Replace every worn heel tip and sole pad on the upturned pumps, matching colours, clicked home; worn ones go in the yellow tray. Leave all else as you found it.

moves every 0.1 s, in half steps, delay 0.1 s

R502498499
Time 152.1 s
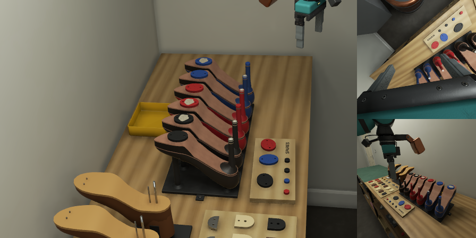C533 R582707652500600500439500421110

B504501505
B514502519
B527505537
B539508553
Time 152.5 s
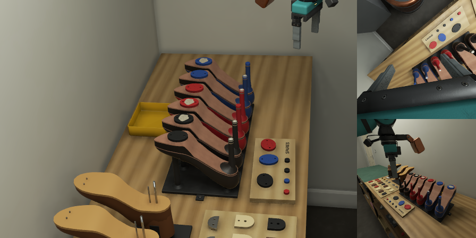C533 R577707650500600500442500419110

B547510563
B549510568
B547510565
B540508556
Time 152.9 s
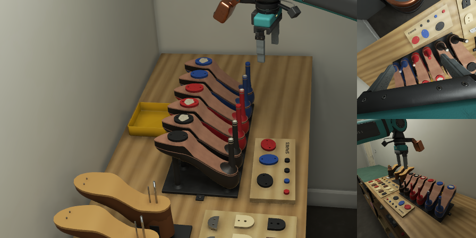C533 R546707634500600500457500410110

B530506541
R506496498 B516503523
hold
hold
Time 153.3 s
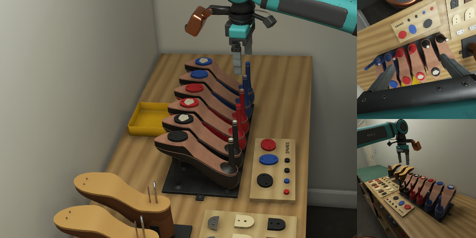C533 R530707622500600500467500406110

hold
hold
hold
hold
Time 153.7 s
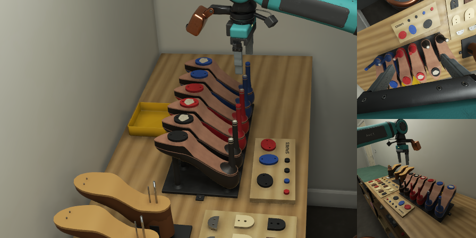C533 R531707622500600500467500406110

hold
R494518479500498500460
R484542457500496500460
R472572427500492500460
R464592406500488500460
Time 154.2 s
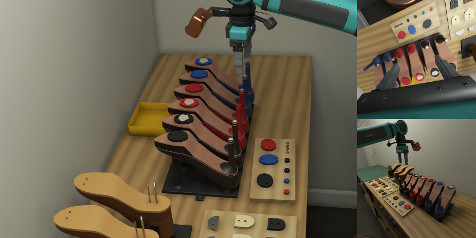C533 R529711619500600500468500405063

R458606391500488500474
R456612386501486502500
R459614391501488502500
R465608402499488502500
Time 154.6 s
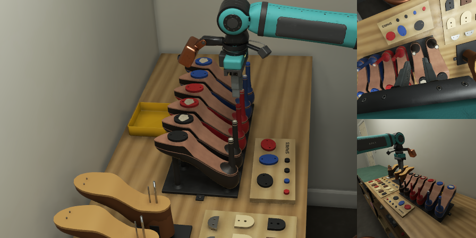C533 R523724605501600500473501404029

R472594423
R480576441498494501500
R488550464
hold
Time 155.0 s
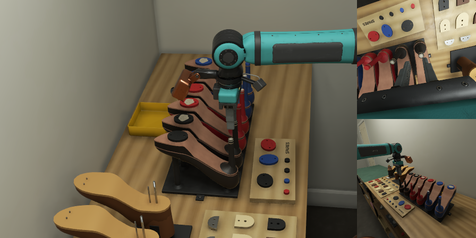C533 R518740592500600500478500402029

hold
hold
hold
hold
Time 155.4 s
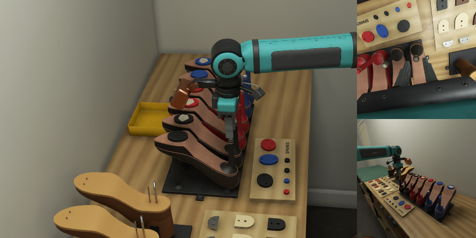C533 R517744590500600500479500402029

hold
hold
R504496501
R504494501
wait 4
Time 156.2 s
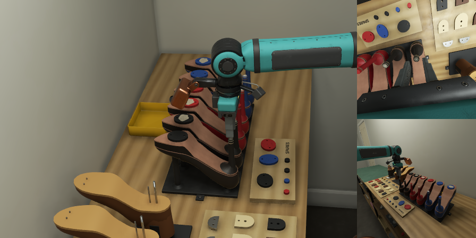C533 R517743590500600500479500402029

R502500499
R502502499
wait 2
R502498501
hold
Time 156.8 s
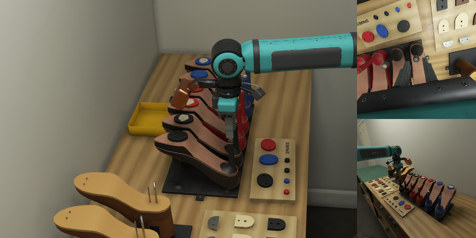C533 R517744590500600500479500402029

hold
R502512501
R501526502
R501534502
R502532501
R502524499
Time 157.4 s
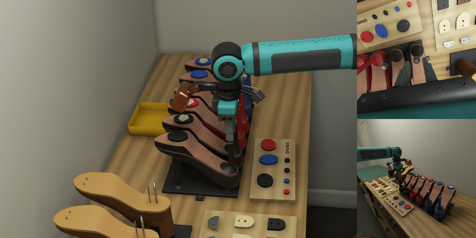C533 R517747590500600500479500402029

hold
R502504499
hold
R502498501500500500471
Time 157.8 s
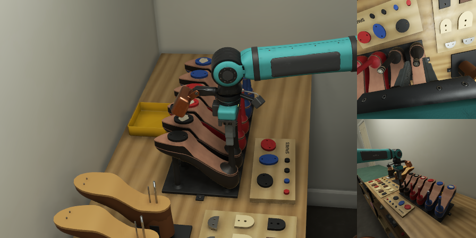C533 R517750590500600500479500402029

R502498501
hold
hold
hold
R502490501
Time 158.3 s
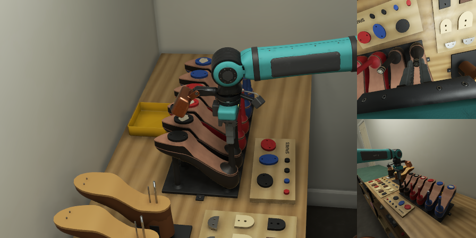C533 R517750590500600500479500402014

R502480501
R502470501
R502460501
R502452501
R502456499
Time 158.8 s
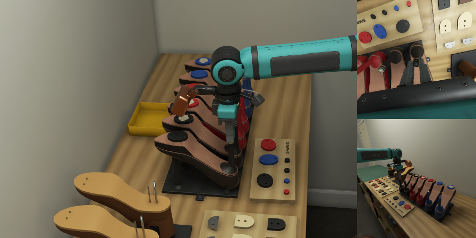C533 R517748590501600500479500402014

R502474499
hold
hold
hold
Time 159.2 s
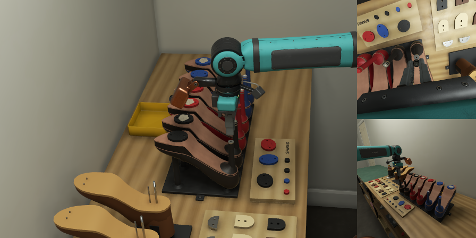C533 R517743590500600500479500402014

hold
R484488525500488500500
R462476552501476502500
R433464589500460500500
R412460616500450500500
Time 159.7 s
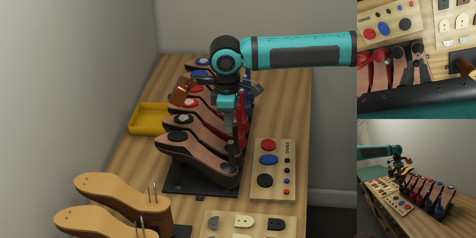C533 R515741592500600500483500401014

R400464633500442500500
R394474643500440500500
R392484648501438502500
R390492649502436501500
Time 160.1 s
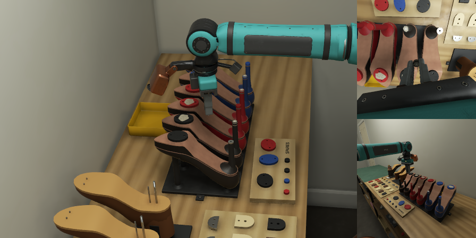C533 R501736611500600499511499401014

R390498649502436501500
R390502649502436499500
R390512649500436500500
R392528644500438500500
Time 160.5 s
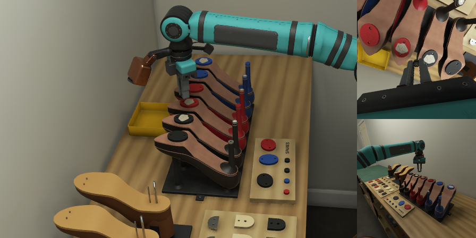C533 R484735634500600500544500410014

R399556636500442500500
R409586623502446499500
R422616607502454499500
R432636593502460501500
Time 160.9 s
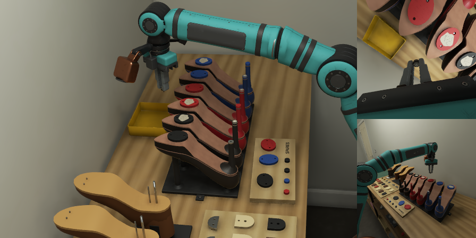C533 R468742655500600499570500429014

R439650581501464502500
R445656571501468502500
R452656561500472500500
R462650550500478500500
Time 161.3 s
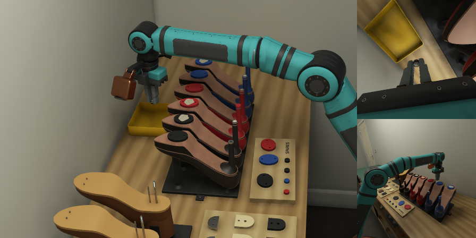C533 R457764669500600500583500445014

R473628537500484500500
R482602526501488502500
R490564515
hold
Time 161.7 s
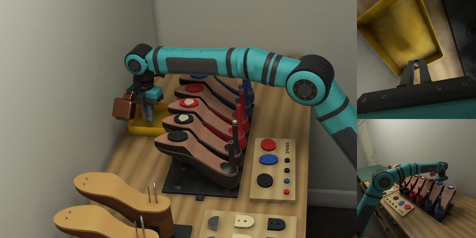C533 R452786676500600500589500454014

hold
hold
hold
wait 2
R501496496
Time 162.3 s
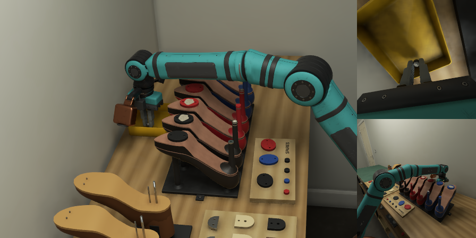C533 R451790677500600500589500455014

hold
hold
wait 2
R501496498500500500510
hold
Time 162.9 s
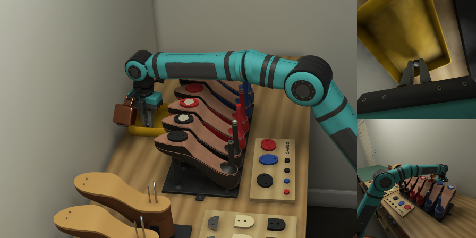C533 R451790677500600500589500455014

hold
hold
R504482499
R507452496
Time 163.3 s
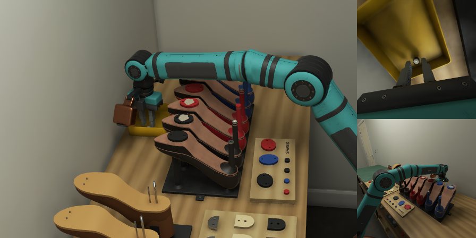C533 R451790676500600500589500455024

R516412491
R529374484
R540348479500500500505
R547334475
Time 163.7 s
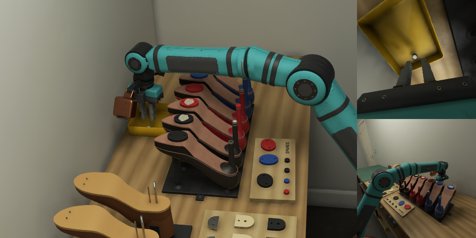C533 R454777675500600500589500455024

R552330471
R557334468
R576352458
R600378448
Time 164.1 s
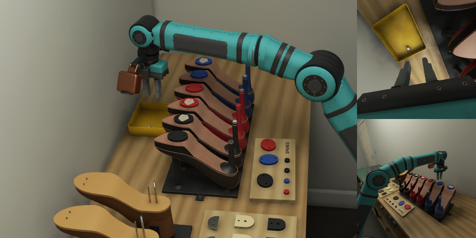C533 R461752671499600500589500455029

R625414434
R643446423
R653474416
R657488415
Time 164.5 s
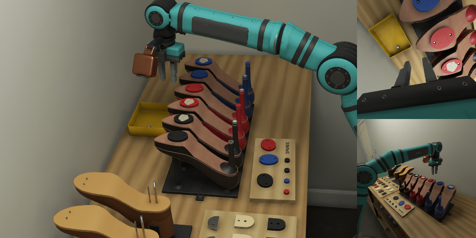C533 R477740663500600500589500455029

R659496415
R659498415
R659498415
R659498415
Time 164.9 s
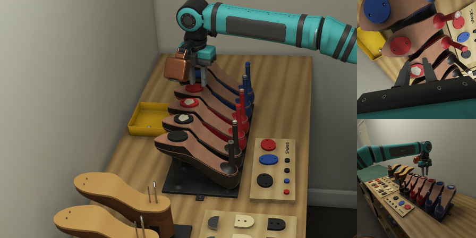C533 R500738650499600500589501455029

R659500415
R659502415
R654518418
R645540423
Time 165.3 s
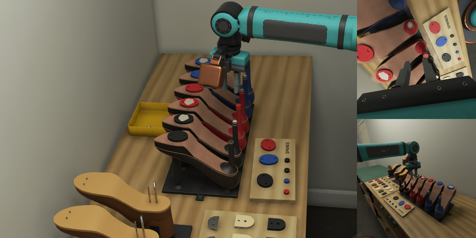C533 R524739637499600500589501455029

R626572432
R606606442
R591632452
R579648457
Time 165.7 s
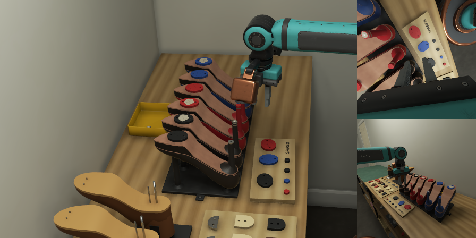C533 R545748625499600500589501455029

R574650461
R567646465
R556630470
R542608478
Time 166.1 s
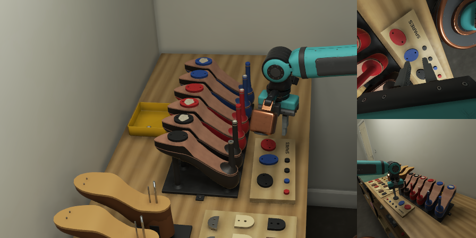C533 R556770619500600500589500455029

R527576486
R516544491
hold
hold
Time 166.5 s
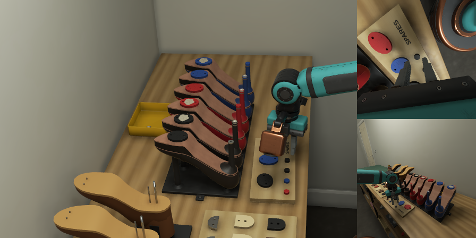C533 R561785616500600500589500455029

R502500499
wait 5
R502500501
hold
hold
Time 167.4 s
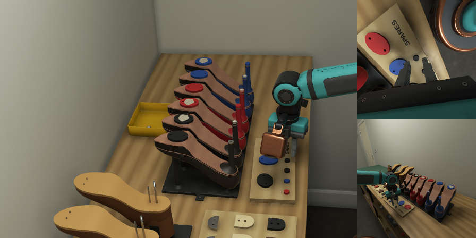C533 R561786616500600500589500455029

hold
hold
R502512499
R502526501
R502536501
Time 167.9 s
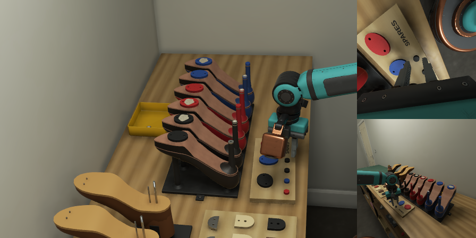C533 R562788617500600500589500455029

R502534501
R500524500
hold
hold
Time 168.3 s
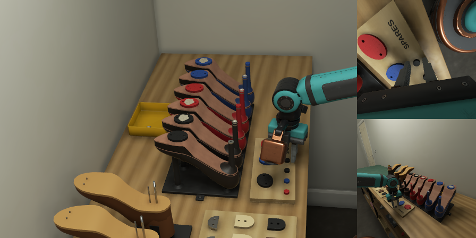C533 R562792617500600500589500455029

R502500499
R502498499500500500471
hold
R502498499
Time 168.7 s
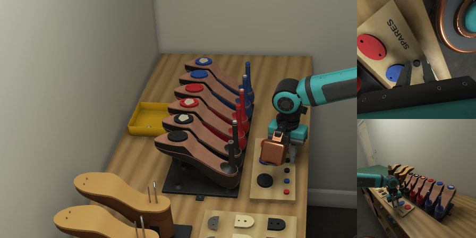C533 R562793617500600500589500455016

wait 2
R502488499
R502478499
R502464499
R502458499
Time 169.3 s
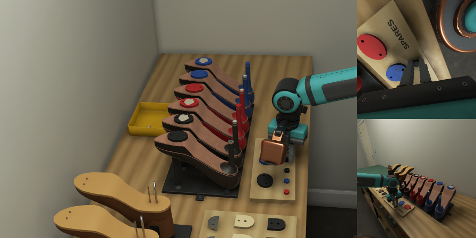C533 R562792617500600500589500455014

R502466499
R502478499
R502490499
hold
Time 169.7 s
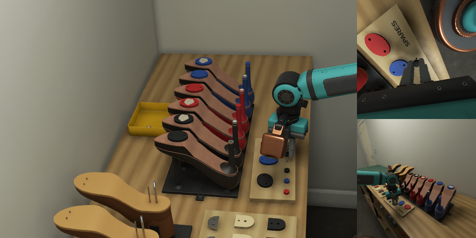C533 R562786617500600500589500455014

hold
hold
R487472489
R469440479
R447400467
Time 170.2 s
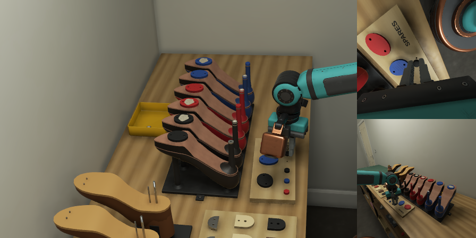C533 R561786617500600500589500455014

R433372458
R422356451
R419348448
R419346448
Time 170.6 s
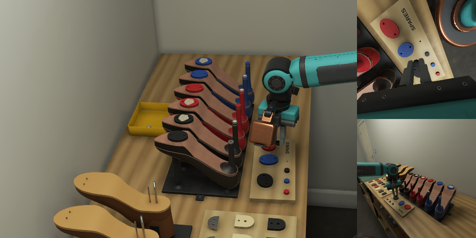C533 R551766610500600500589500455014

R419352448
R417376446
R409406442
R397448435
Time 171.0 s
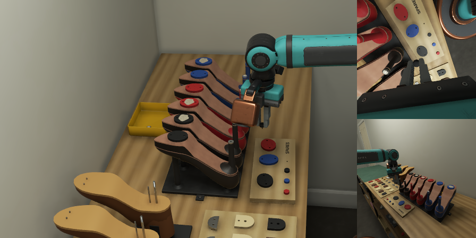C533 R539747603500600500589500455014

R389482429
R399512436
R422528449
R454526469
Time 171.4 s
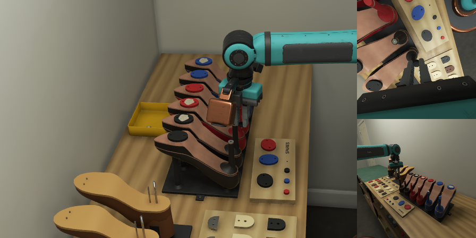C533 R521742592501600500589500455014

hold
hold
R499500498
hold
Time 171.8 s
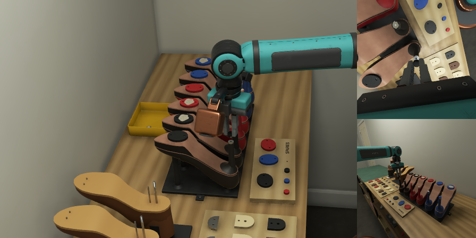C533 R517745590500600500589500455014

hold
R502506501
R502514501
R502518501
R502518501
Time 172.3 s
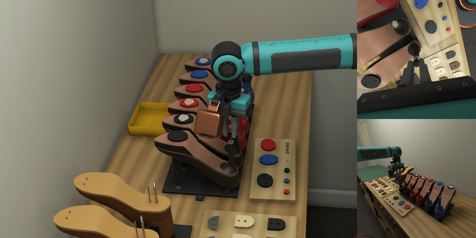C533 R517747590500600500589500455014

R502516501
R502512501
R502508499
hold
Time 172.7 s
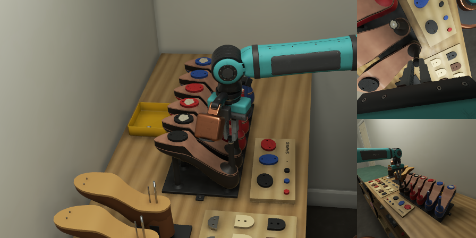C533 R517748590500600500589500455014

hold
hold
R502510499
R502518499
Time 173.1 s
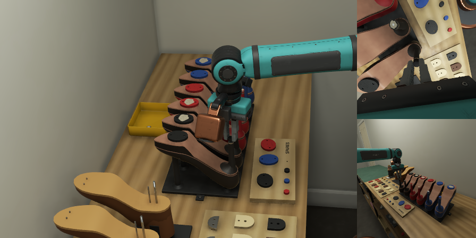C533 R517749590500600500589500455014

R502524499
R502526499
R502526499
R502518499
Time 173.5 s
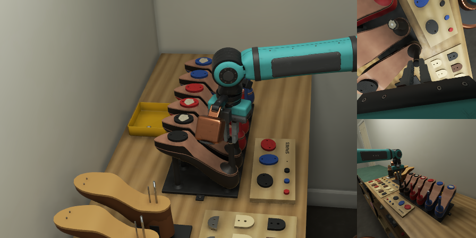C533 R517750590500600500589500455014

R502510499
R502502499
R502498499
R502496499
R502494499
hold
hold
R502494499500500500512
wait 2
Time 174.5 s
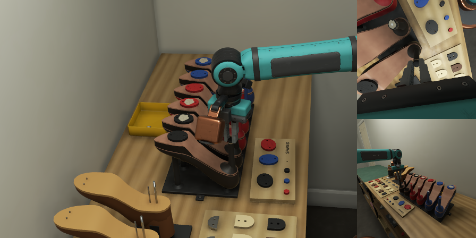C533 R517750590500600500589500455026

hold
R502496499
R502486499
R504474505
R509464531
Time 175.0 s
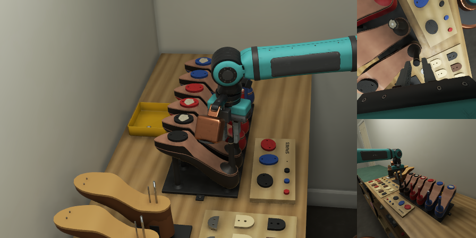C533 R517750590500600500589500455026

R516460564
R522460596
R525466613500502500503
R524482603
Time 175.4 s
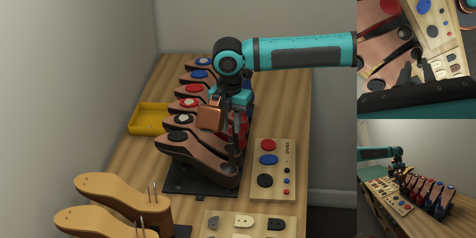C533 R518744597500600500589500455026

R520502580
R513510548
hold
hold
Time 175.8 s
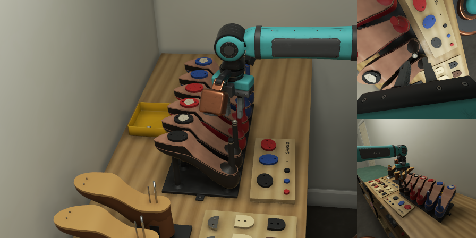C533 R522743611500600499589500454029

hold
hold
R502514501
R502528501
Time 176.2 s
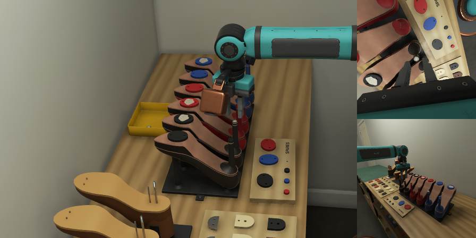C533 R522744612500600500589500454029

R502538501
R502536499
R502524499
R502512499
